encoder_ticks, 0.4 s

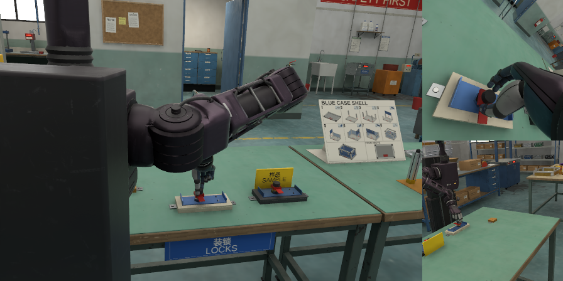R joints 111 46 -143 124 34 -53 107, 468 -186 59, -1 -1 -100, 100 -7 -1, 32, tips 13 17 105, 20 62 105, 5 62 105, -9 34 55, -19 33 48. Torso joints 656. Base. Camera -447 -227 504, 95 1 -30, 3 -100 5
3309,2576,420,3457,2437,1440,3269,32,13,17,105,20,62,105,5,62,105,-9,34,55,-19,33,48,656,0,0,2048

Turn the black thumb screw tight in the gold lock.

3353,2645,358,3353,2619,1845,2633,32,13,17,105,20,62,105,5,62,105,-9,34,55,-18,33,49,656,0,0,2048
